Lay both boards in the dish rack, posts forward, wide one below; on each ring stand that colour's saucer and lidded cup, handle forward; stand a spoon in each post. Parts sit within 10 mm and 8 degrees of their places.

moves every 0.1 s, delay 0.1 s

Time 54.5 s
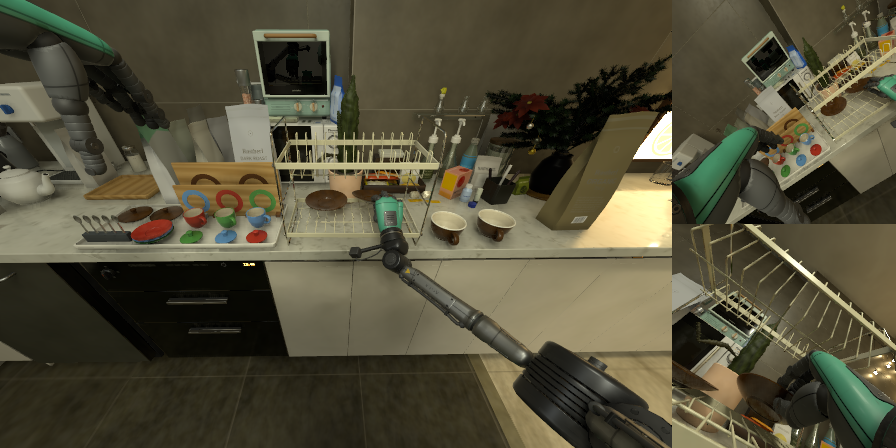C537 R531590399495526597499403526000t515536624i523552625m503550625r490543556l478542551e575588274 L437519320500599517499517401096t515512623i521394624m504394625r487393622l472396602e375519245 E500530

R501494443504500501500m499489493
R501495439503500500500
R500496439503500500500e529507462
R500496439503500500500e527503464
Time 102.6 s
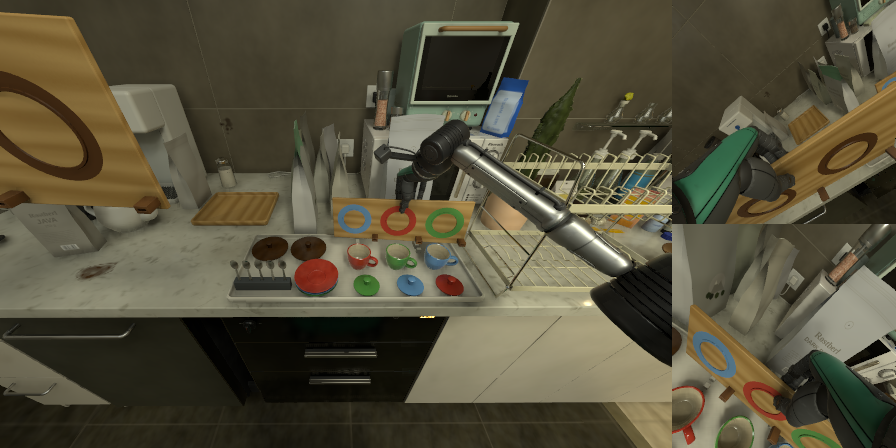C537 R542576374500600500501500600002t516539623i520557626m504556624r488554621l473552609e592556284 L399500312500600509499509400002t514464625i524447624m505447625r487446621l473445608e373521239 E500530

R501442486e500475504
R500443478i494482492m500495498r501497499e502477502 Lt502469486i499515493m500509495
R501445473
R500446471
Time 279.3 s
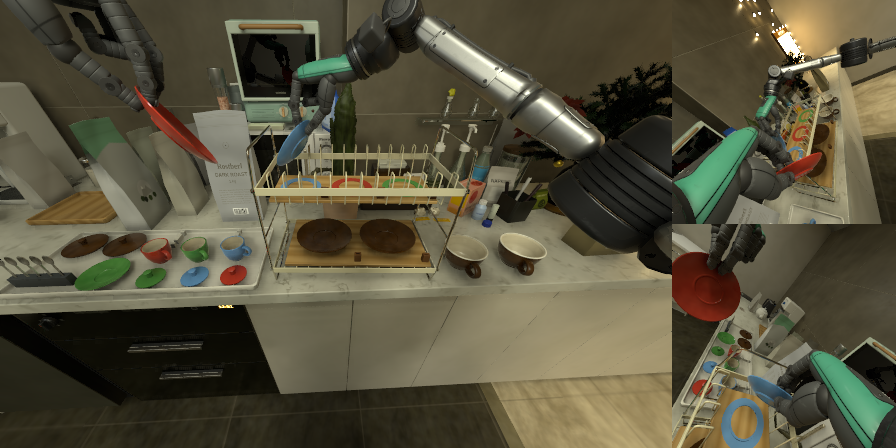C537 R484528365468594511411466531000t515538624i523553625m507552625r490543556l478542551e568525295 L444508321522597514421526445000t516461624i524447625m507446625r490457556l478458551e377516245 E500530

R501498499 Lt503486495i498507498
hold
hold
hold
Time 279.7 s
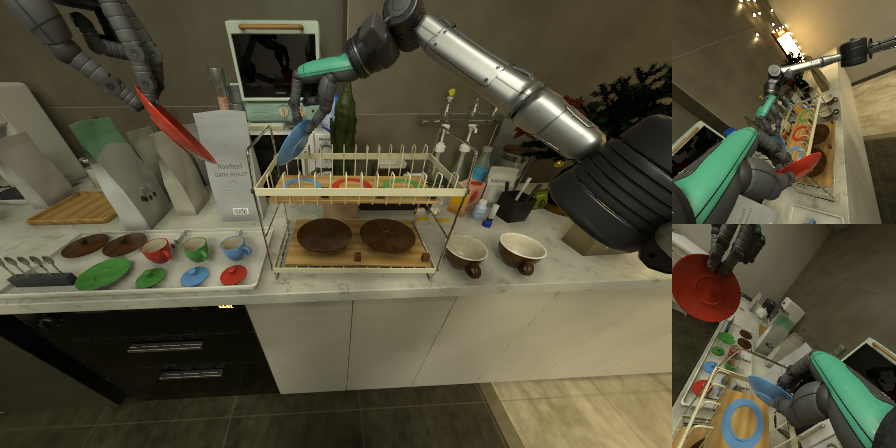C537 R484528365468594511411466531000t515538624i523553625m507552625r490543556l478542551e568524295 L444508321522597514421526445000t516461624i524446626m507446625r490457556l478458551e377516245 E500530

R495510502t501511496
R491520504e498508501
R489529505e499511501
R491528505500501501500
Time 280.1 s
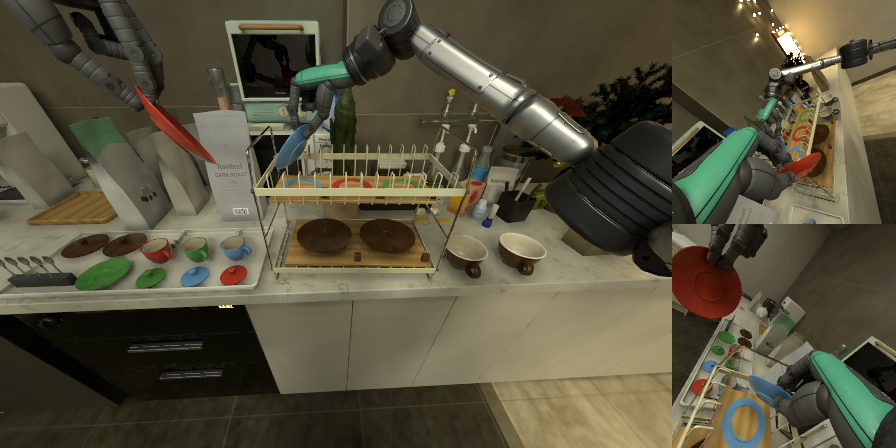C537 R482533367468594511411466531000t515538623i523553625m507552625r490543556l478542551e568527295 L444508321522597514421526445000t516461624i524447626m507447625r490457556l478458551e377516245 E500530

R497526502
R504521499
R510518497
R512517496
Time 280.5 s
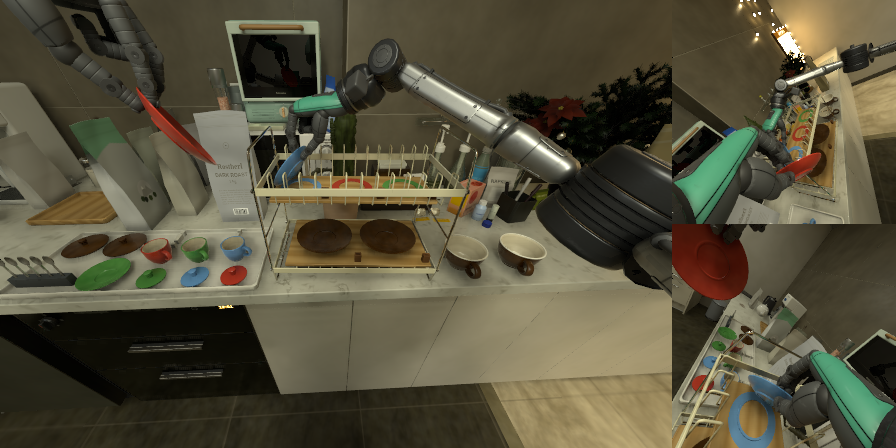C537 R481542367467594511412465532000t515538624i523553625m507551625r490543556l478542551e570531295 L444508321522597514421526445000t516461624i524447626m507447625r490457556l478458551e377516245 E500530

R511516496
R510514496
R506509497t501513496i500497499m498493497
hold
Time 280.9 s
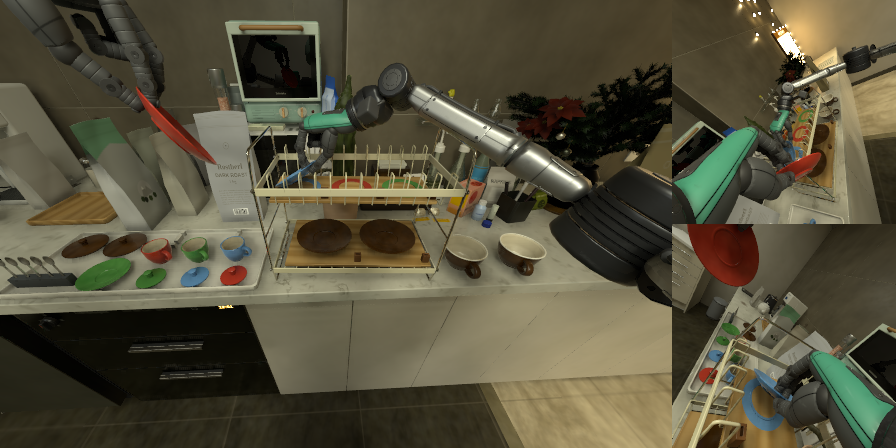C537 R485549366467594512412465532000t515536624i523552625m507551624r490543556l478542551e575536294 L444508321522597514421526445000t516461624i524446626m507447625r490457556l478458551e376516245 E500530

hold
Rt501515495i500498499m500494497
hold
hold
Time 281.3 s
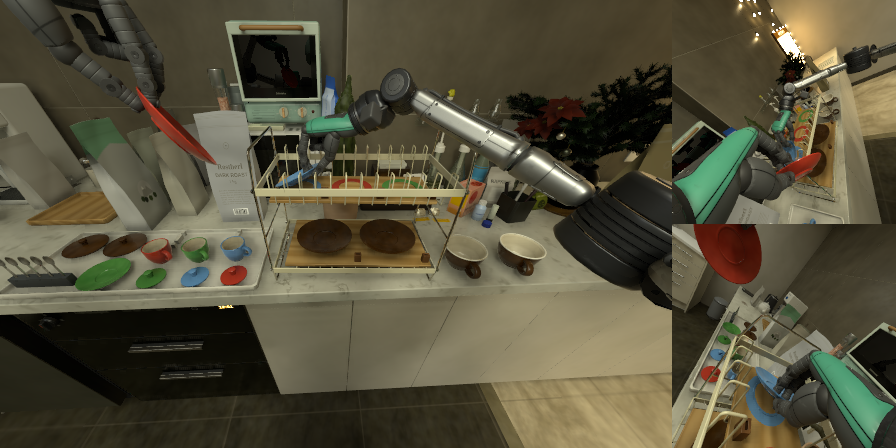C537 R486549365467594512412465532001t515536624i523552625m506551625r490543556l478542551e576536294 L444508321522597514421526445000t516461624i524446626m507447625r490457556l478458551e377516245 E500530

R503505499500500499500
R505510498500500498500
R507514497
R506514497
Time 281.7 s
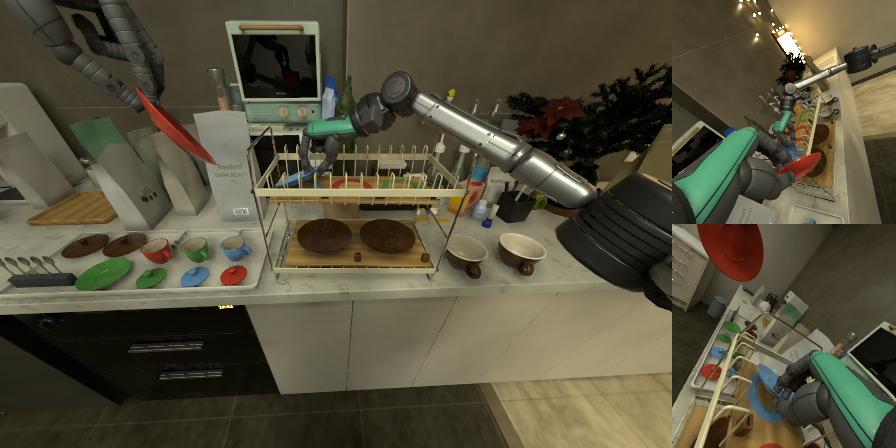C537 R487551365468594512412466532002t516536625i524552625m507552625r490543556l478542551e577537294 L444508321522597514421526445000t516461624i524446626m507447625r490457556l478458551e377516245 E500530

R505510498t501516494i498495498
R502505499
hold
hold
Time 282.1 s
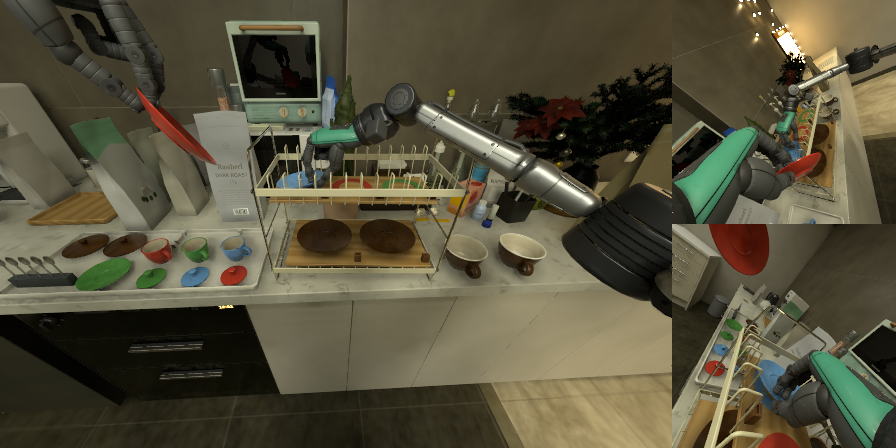C537 R488554364468594512412465532005t516533625i523552625m507553625r490543556l478542551e579539293 L444508321522597514421526445000t516461624i524446626m507447625r490457556l478458551e377516245 E500530

R501503500t500515495i499497499m499494498r500500501l500500501
R502503500t500507497i500503500m499501499r500500503l501499503
Rt499498499i501510501m500509501r500498508l501498507
R502502499499500499500t499495500i501512501m500512501r500498505l501499504
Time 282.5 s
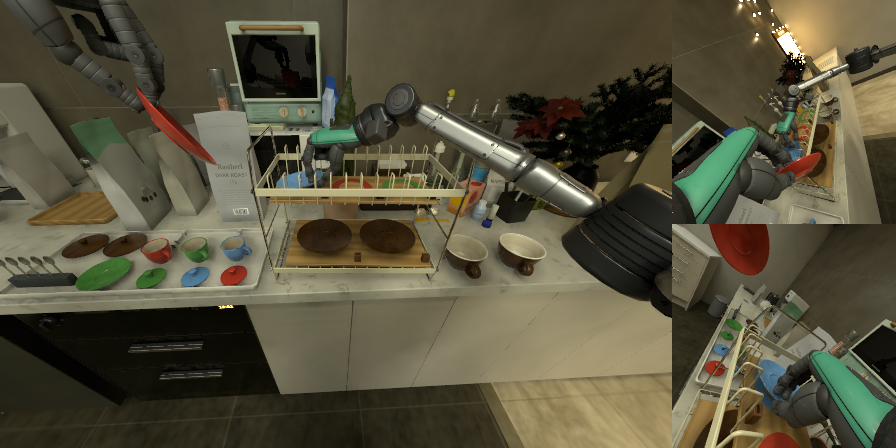C537 R488554364468594512412465532005t516533625i523553625m506554624r490543557l478541552e580539293 L444508321522597514421526445000t516461624i524446626m507447625r490457556l478458551e377516245 E500530

R501501499t499494500i501511501m500511501r500499503
R502499499i500505500m500505500r500500502l500500502
R502499499t500498500m500501500l500500502
Rr500500502
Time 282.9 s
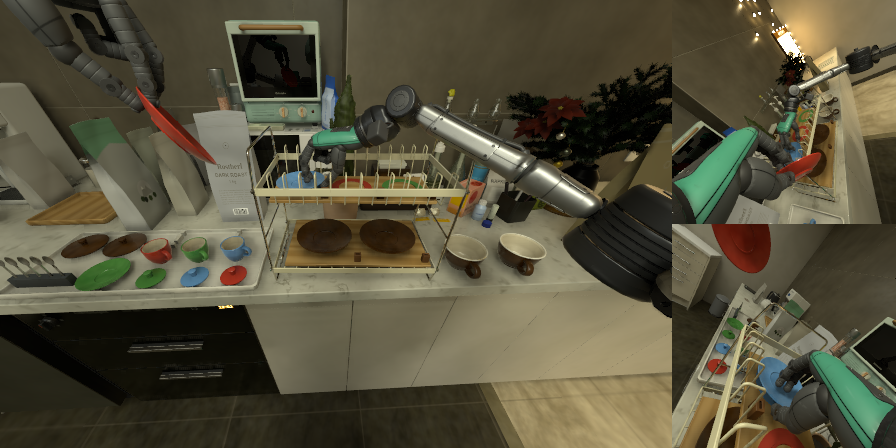C537 R489555364468594511411466532023t515528624i524566626m506566625r490541563l478540557e580539293 L444508321522597514421526445000t516461624i524446626m507447625r490457556l478458551e377516245 E500530

Rr500500502l500500501
Rt500501500
Rr500499501
Rt500501500r500499501l501500501
hold
R502493499500500499500l501499501
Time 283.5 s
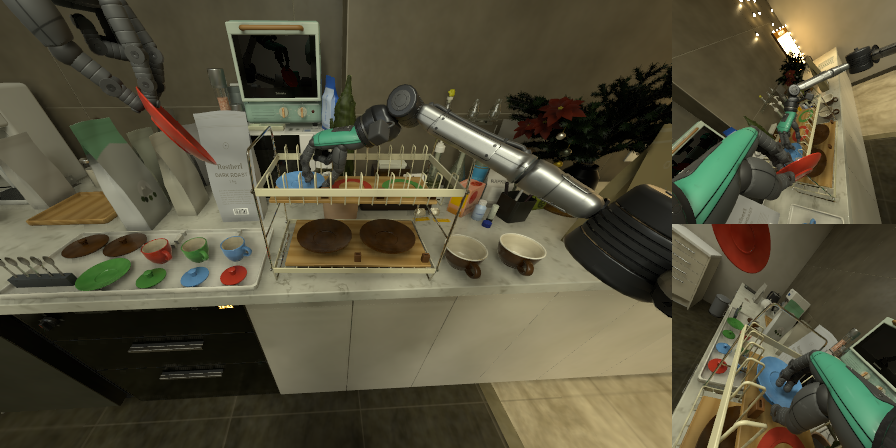C537 R489555364468594511411466532023t515527625i524566625m506566625r490540566l479540559e580539293 L444508321522597514421526445000t516461624i524446626m507447625r490457556l478458551e376516245 E500530

R504482498499500496500e498482500
R505467498498500495500
R502453498
R500452498
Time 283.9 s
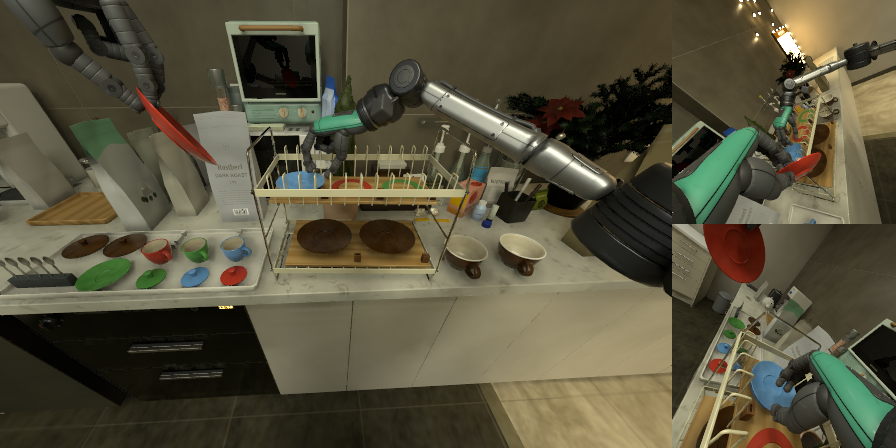C537 R491547364473596510410471533023t515528625i524566625m506566625r490540566l479539560e579534293 L444508321522597514420526445000t516461624i524446626m507447625r490457556l478458551e376516245 E500530

R500459499
R500474500
R500488500
hold
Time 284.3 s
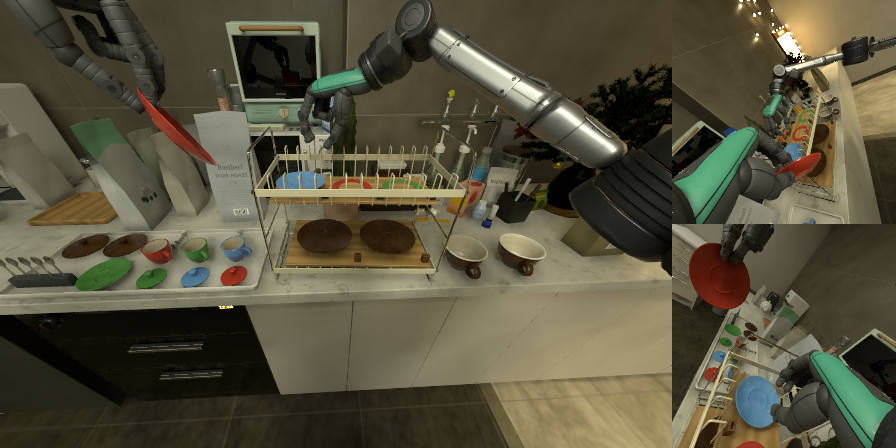C537 R491533364473596509410471533023t515528625i524566625m506566625r490540566l479539560e574526294 L444508321522597514421526445000t516461624i524446626m507447625r490457556l478458551e377516245 E500530

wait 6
R500500500
hold
R500500500
hold
hold
R510498493500505500500 L514500508500501500500
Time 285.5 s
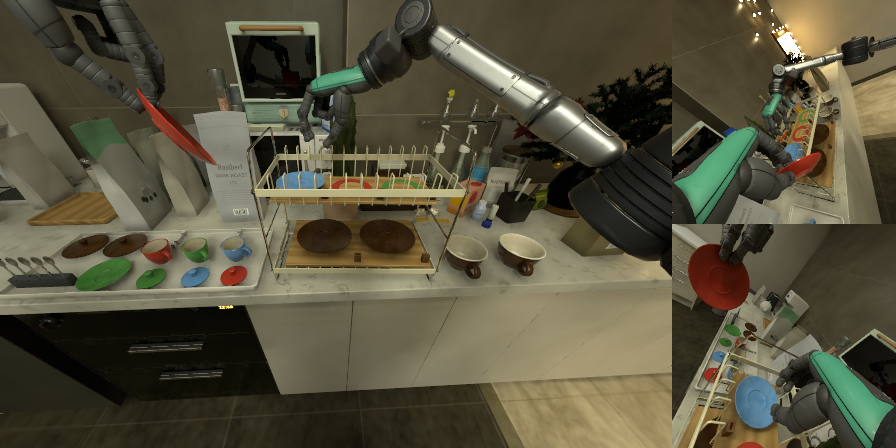C537 R491533364473596510410471533023t515528625i524566625m506566625r490540566l479539560e574526294 L444508321522597514421526445000t516461624i524446626m507447625r490457556l478458551e376516245 E500530

R521496486499510499500 L529500518500503500500
R533493480499515499500e544494481 L544501526500504500500
R538492477498518499500e546490476 L551501529501504500500e524477531
R540492475498520499500 L553502531501504500500e529476533
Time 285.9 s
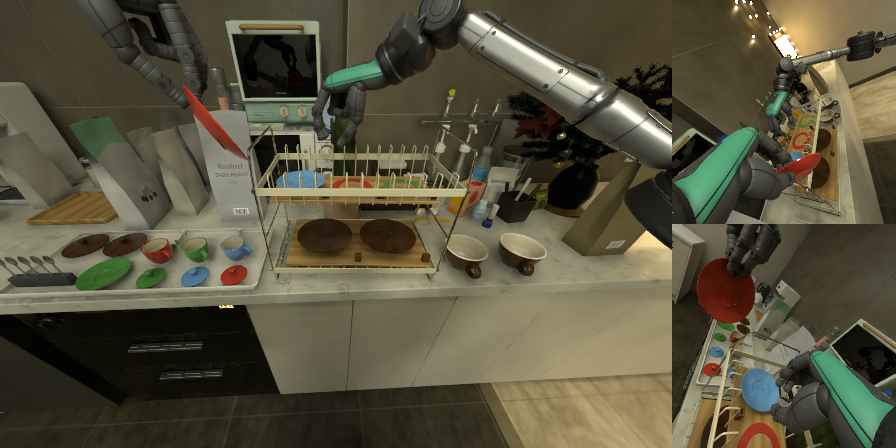C537 R500530358476596513416473546023t515528625i524566625m506566625r490540566l479539560e584524289 L457508328522597513418526448000t516461624i524446626m507447625r490457556l478458551e381510252 E500530

R538490474498519499500 L552499531501505500500e533477534
R537493474498519499500 L550502531500505500500e536484536
R537492474498519499500 L551501532501505500500e539487535
R538491475498519498500 L552502533501504500500e543490534
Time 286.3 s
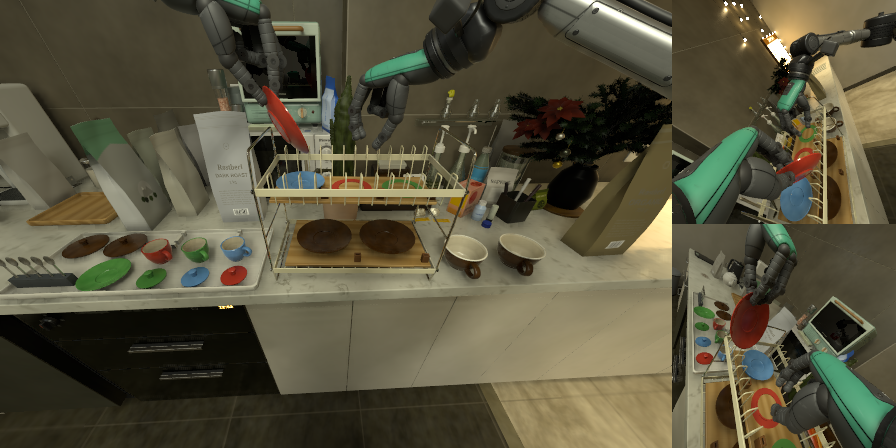C537 R515528348481597517431474568023t515528625i524566625m506566625r490540566l479539560e601522278 L477509341523597511415525454000t516461624i524446626m507447625r490457556l478458551e394503266 E500530

R539493475498519498500 L552503532501504500500e546494533
R538492475498519499500 L548509533501504499500e545501531
R538491474498520499500 L542518533501503499500e542506528
R537492474497520498500 L531533532e531514524
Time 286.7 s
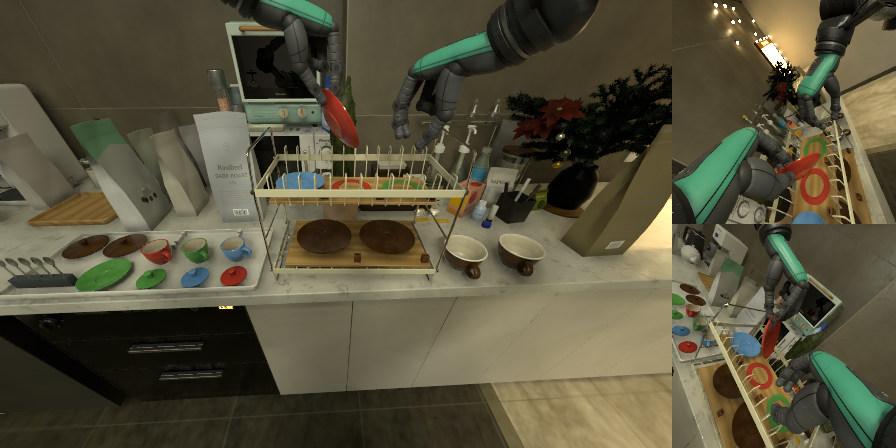C537 R531525338487597519451477584023t515528625i524566625m506566625r490540566l479539560e611520266 L497512354523597510412525459000t516461624i524446626m507447625r490457556l478458551e412500279 E500530

R537492475497519498500 L520541530e521518520
R537491476498519498500 L511538524e512518515
R537491475498519498500 L506530517501500500500e508514510
R537491475498519499500 L503515508
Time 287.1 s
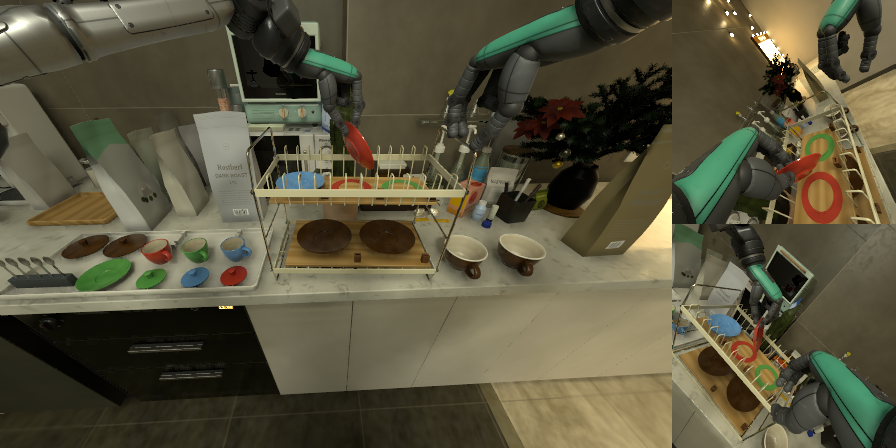C537 R546522328494598519476480595023t515528625i524566625m506566625r490540566l479539560e617520255 L506527365523597510412525460000t516461624i524446626m507447625r490457556l478458551e423506288 E500530

R535492476498518499500
R528494481498514499500
R519495486498510498500
R510497493
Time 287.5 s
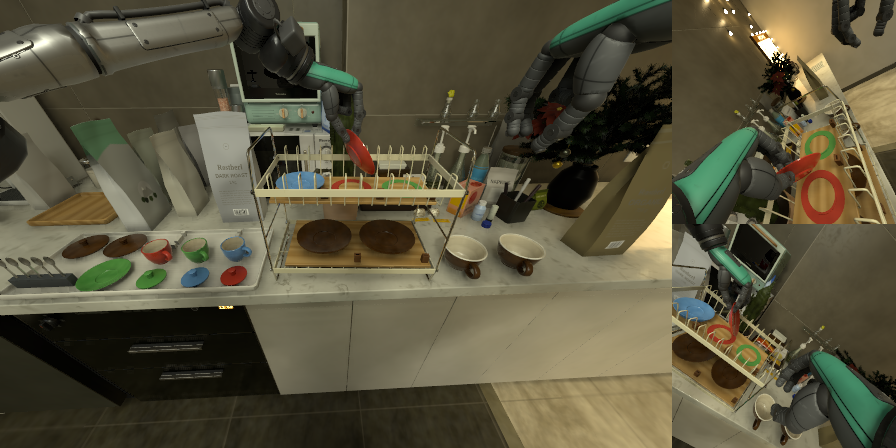C537 R559519319499598518498481598023t515528625i524566625m506566625r490540566l479539560e621522248 L506530366523597511412525460000t516461624i524446626m507447625r490457556l478458551e424508289 E500530

R503499498499502499500
hold
L500499500
Lt502487496i498509497m498507497
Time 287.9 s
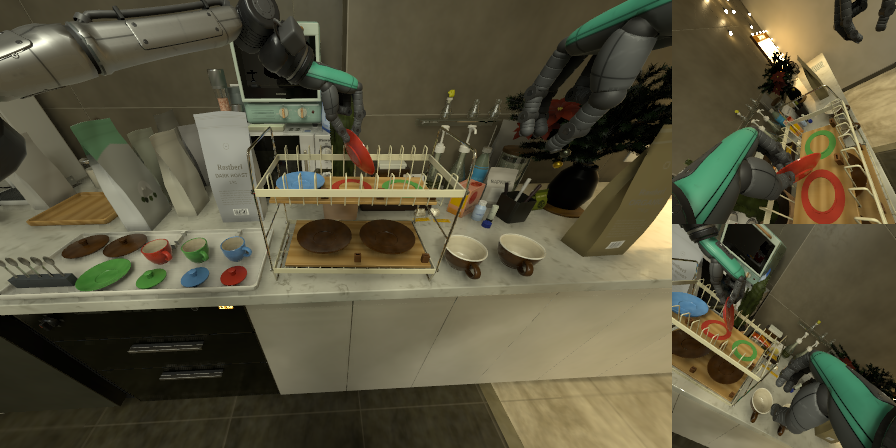C537 R561519318500598517501483598023t515528625i524566625m506566625r490540566l479539560e621522247 L506530366523597511412526460000t516461624i524446626m507447625r490457556l478458551e424508289 E500530

hold
hold
L507511502t502487495i497508497m500506497
L512522504500500499500
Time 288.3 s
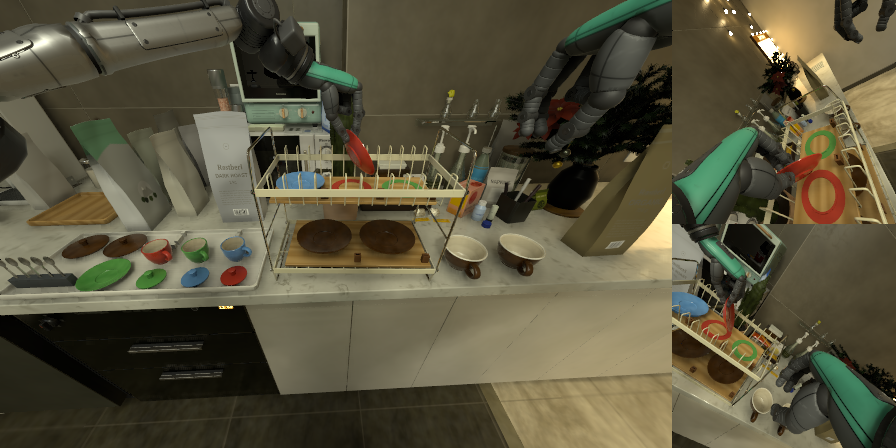C537 R561519318500598517501483598023t515528625i524566625m506566625r490540566l479539560e621522247 L506530367523597511412526460000t516461625i525447626m505447626r490457556l478458551e424508289 E500530

L507528501
L496524498
L488521494
R499499499 L486519493e482504495
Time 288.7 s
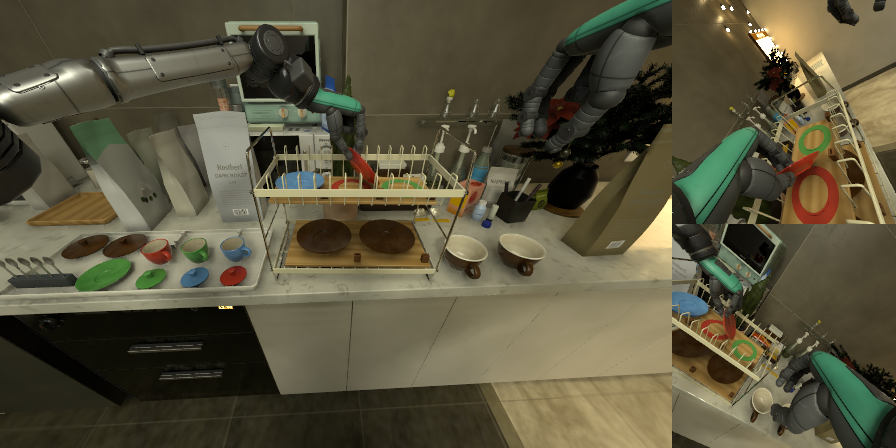C537 R561519318500599517501483598023t515528625i524566625m506566625r490540566l479539560e621522247 L508540367524596511412526460000t516461624i524447626m506447625r490457556l478458551e422512290 E500530

L486519493e483502494
L489517494e486504496
L493510497
L497504499
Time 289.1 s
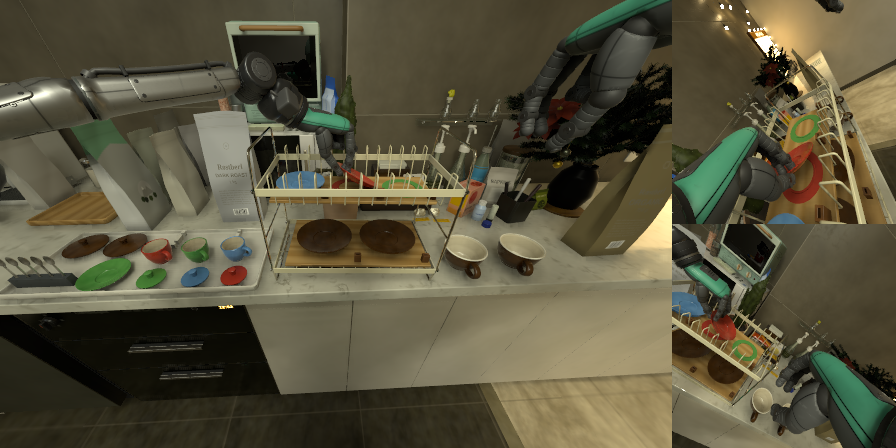C537 R561518318500598517501483598023t515528625i524566625m506566625r490540566l479539560e621522247 L503547364524596511412527460001t516463625i523448626m506447625r490457556l478458551e416514288 E500530

Li499506497m500504498
hold
hold
L498504498499500501500
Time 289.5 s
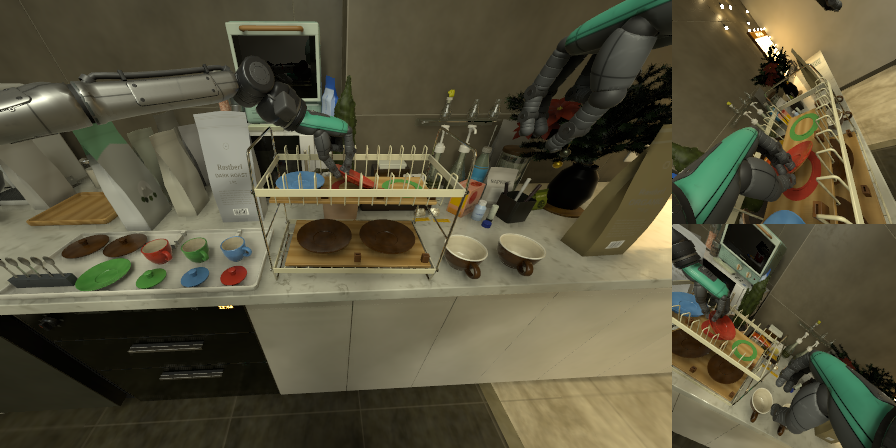C537 R561518318500598517501483598023t515528625i524566625m506566625r490540566l479539560e621522247 L503547364524596511412527460001t516464625i524448625m506447625r490457556l478458551e415514288 E500530

L496509496
L495513495499499501500
L494514496
L496510497499500501500t501482494i499505498m499504499
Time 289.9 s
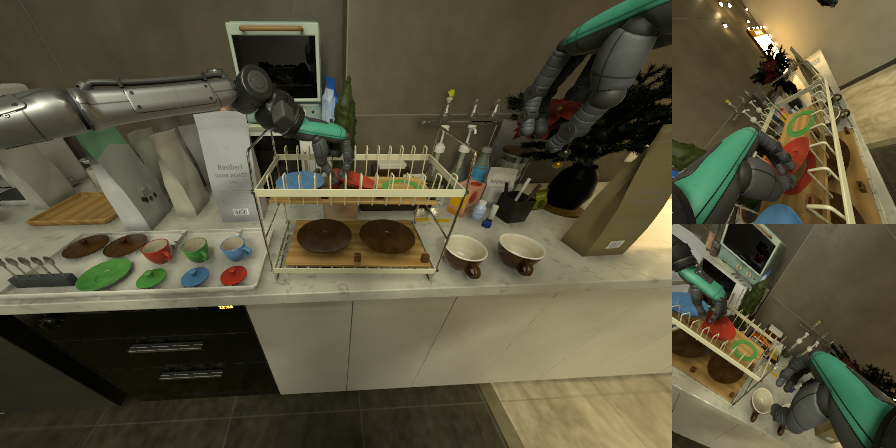C537 R561518318500598517501483598023t515528625i524566625m506566625r490540566l479539560e621522247 L501550363524596511413526459004t517466625i524448625m506447624r490457556l478458551e413515288 E500530

Lt500480493i498507497m499507497
L499504500
hold
hold
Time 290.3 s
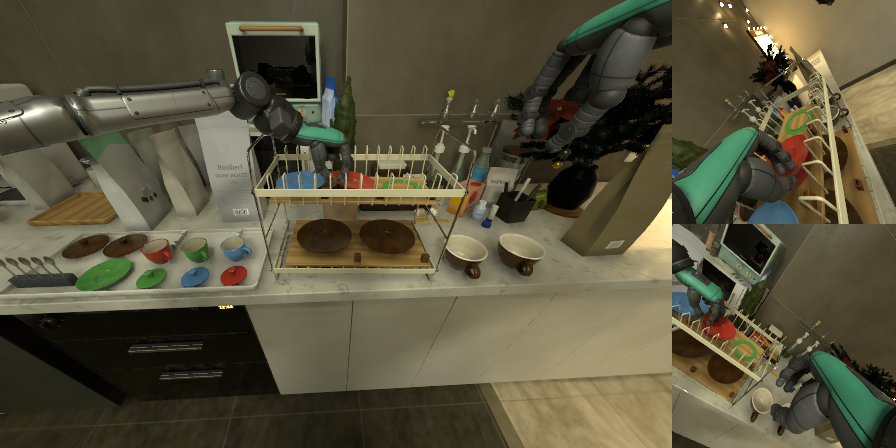C537 R561518318500598517501483598023t515528625i524566625m506566625r490540566l479539560e621522247 L501552363525596511413527460006t516467626i524447625m506446624r490457556l478458551e411516288 E500530

L498503500t500482494i498506498m500506498r500501501
Lt500491497i499499500m500499500r500502503l500500502
L498503500t499501499i501491500m500491501r500501505l501502504
L498502500t499505499i500489500m500489501r500501506l501502507
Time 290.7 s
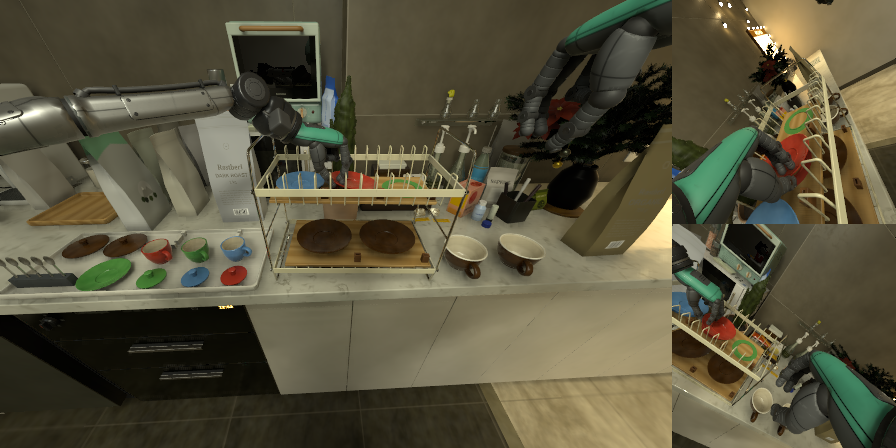C537 R561518318500598517501483598023t515528625i524566625m506566625r490540566l479539560e621522247 L500552363524596511412526460007t516467625i524445626m506445624r490458558l478458552e411516288 E500530

L498501499t499506499i501489500m500489501r500501504
Li499494500m500495500r500500502l500501504
L499499499t500503500i499498500m500499500r500500502
L499499499t500501500m500501500r500500502
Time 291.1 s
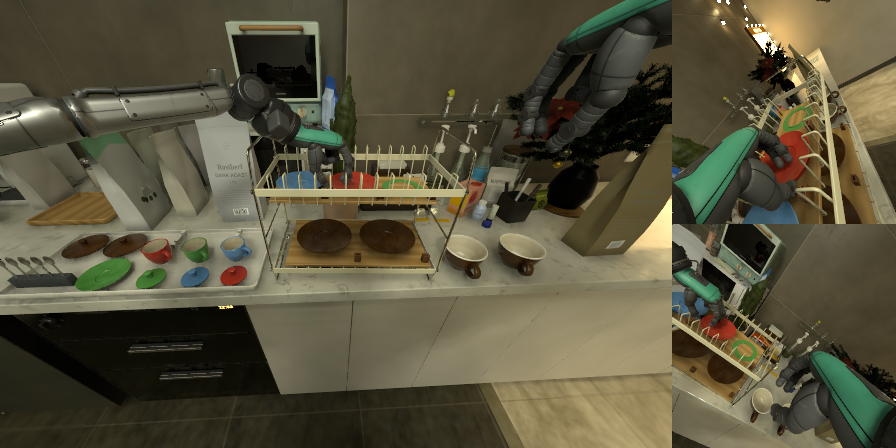C537 R561518318500598517501483598023t515528625i524566625m506566625r490540566l479539560e621522247 L500553362523597510412525459024t515472624i524434625m506434625r490459563l478461559e411516287 E500530

Lt500499500i500501500r500500502
Lr500500502
Lr500501501
Lr500501501
hold
L498493499500500502500
L496482498498500504500
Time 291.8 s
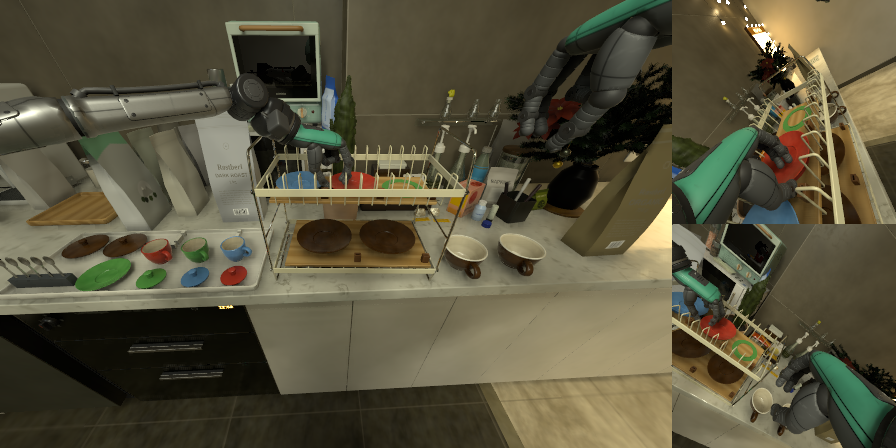C537 R561518318500598517501483598023t515528625i524566625m506566625r490540566l479539560e621522247 L499553362523597510412525459023t515472624i524435625m506435625r490460566l478461559e411516287 E500530

L496467498498500505500e510482498
L498454499e513478497
L500451500e513480497
L500459500e510487498
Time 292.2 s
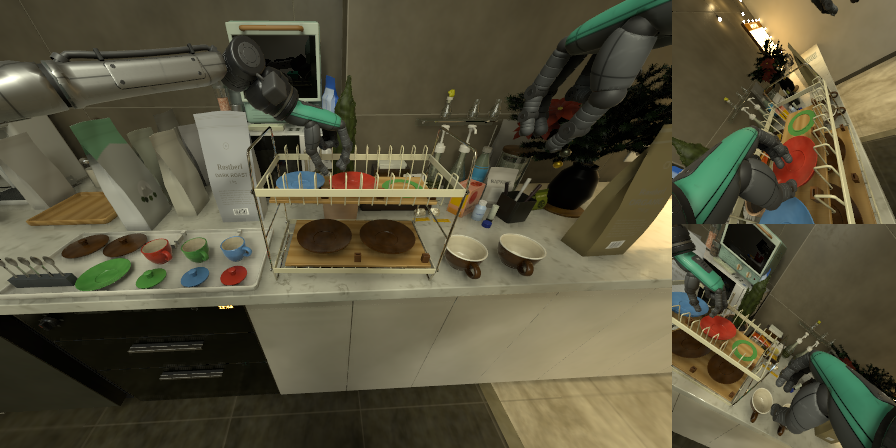C537 R561518318500598517501483598023t515528625i524566625m506566625r490540566l479539560e621521247 L498542362518598508411520459023t515472624i524435625m506435625r490460566l478461559e414510286 E500530

L500475500e508492500
L499488501e504495499
hold
hold
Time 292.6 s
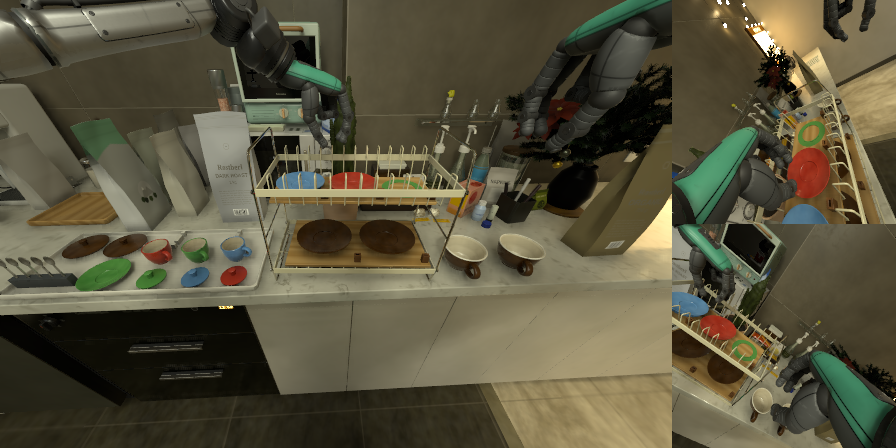C537 R561519318500598517501483598023t515528625i524566625m506566625r490540566l479539560e621522247 L498530362518598508411520459023t515472624i524435625m506435625r490460566l478461559e417506286 E500530

hold
hold
L490499493500495500500
L479496485500489500500
L469493477500484500500
